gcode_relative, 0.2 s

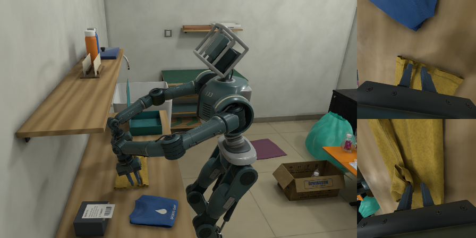R 530 -85 41, -36 1 -93, 93 0 -36, 22. L 496 163 29, -26 0 -96, 96 -1 -26, 22. Base. Camera 438 1266 866, -13 -90 -42, -99 14 0

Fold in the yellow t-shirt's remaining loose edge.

T1 G91 G1 X8.2 Y-0.3 Z1.0 A0.0 B-0.2 C0.0 S22.4
T2 G91 G1 X7.2 Y-0.2 Z1.3
